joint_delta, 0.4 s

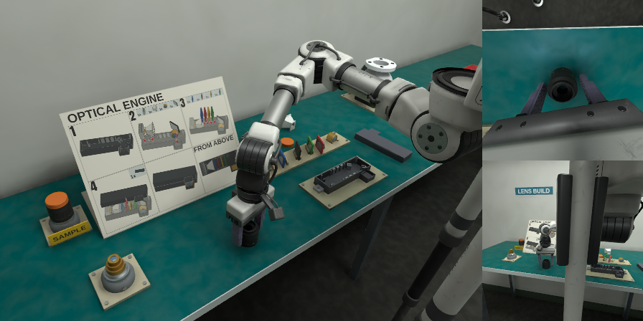R joints 24 94 -102 127 -94 78 -70, 539 235 27, 0 0 -100, 13 99 0, 65. Torso joints 610. Base. Camera 259 722 657, 43 -67 -60, -82 -57 5

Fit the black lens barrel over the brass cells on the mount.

R500500500500500500500479 B500500500
